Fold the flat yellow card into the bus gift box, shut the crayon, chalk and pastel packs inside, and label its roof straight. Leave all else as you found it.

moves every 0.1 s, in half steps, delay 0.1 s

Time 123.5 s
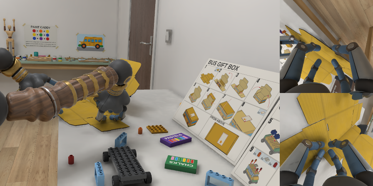C514 R472586513482572567553450568023t500479678i522500679m501522679r478500679e415547389 L421586520568570522433571478060t500540679i539500679m500461679r460500679e321546593

Rt500490505 L516506510
L515500508
L510500506
L505500502
L503500501
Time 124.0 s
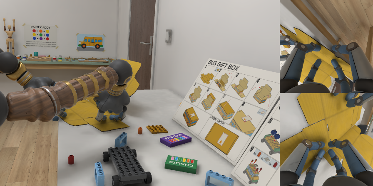C514 R472586513481572567553450568023t500479678i522500679m501522679r478501679e415547389 L424588522567571522433571478060t500540679i539500679m500460679r461500679e320546594

Rr468481508
hold
L503496501
L503486501t500499499r499501500
L504478500t500498499
L506476499t500496499
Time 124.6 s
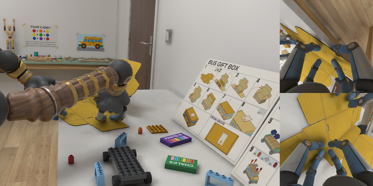C514 R472586513481572567553450568023t500479678i522500679m501522679r478501679e415547389 L424586522567571522433571478062t500542679i539500679m500460679r460500679e321546594

L511478499
L518484500t500494498r500499500
L520490499t500491497
Rr469480508 L515492499t500487496
L513496500t500483496
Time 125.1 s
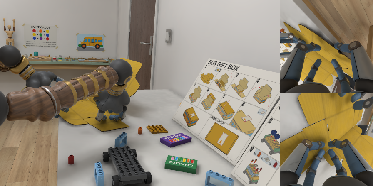C514 R472586513481572567553450568023t500479678i522500679m501522679r478500679e415547389 L426583522566572522431570479070t500550681i539500679m500460679r460500679e323546593

Rr469480507 Lt500481495
Lt500480495
Lt500479494
Lt500480494
L513498504t500480494
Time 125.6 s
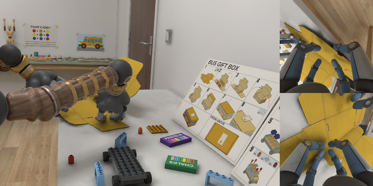C514 R472586513481572567553450568023t500479678i522500679m501522679r478500679e415547389 L426583521565573521431569479065t500545680i539500679m500460679r460500679e323546592

Rr470480507 L513496502t500479493
L508492503t500478493
L511490499t500478492
L524492490t500478492e516502487
L537494476e529508474
Rt500490504 L538498460e533514460
